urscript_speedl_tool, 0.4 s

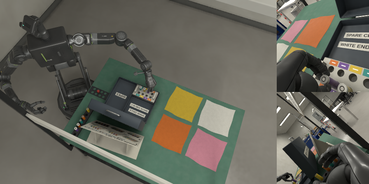R -741 1574 673, 92 0 39, 39 0 -92, 36, tips 15 21 124, 24 72 125, 6 72 125, -10 40 66, -21 39 60. L 70 1669 858, -4 100 -4, -44 2 90, 12, tips 15 -32 124, 25 -60 126, 6 -59 125, -10 -43 56, -22 -42 51. Base. Camera 2564, -1 90 45, 100 1 0

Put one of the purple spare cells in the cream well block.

speedl(in_tool([0.000, 0.000, 0.000, 0.00, 0.00, 0.00]), a=5) # right
rq_move(159) # right
set_thumb([0.000, 0.000, 0.000]) # right
set_index([0.000, 0.000, 0.000]) # right
set_middle([0.000, 0.000, 0.000]) # right
set_ring([0.000, 0.000, 0.000]) # right
set_little([0.000, 0.000, 0.000]) # right
speedl(in_tool([0.001, 0.001, 0.020, 0.02, -0.01, 0.00]), a=5) # left
rq_move(254) # left
set_thumb([0.000, 0.000, 0.000]) # left
set_index([0.000, 0.000, 0.000]) # left
set_middle([0.000, 0.000, 0.000]) # left
set_ring([0.000, 0.000, 0.000]) # left
set_little([0.000, 0.000, 0.000]) # left
set_base([0.000, 0.000, 0.000])
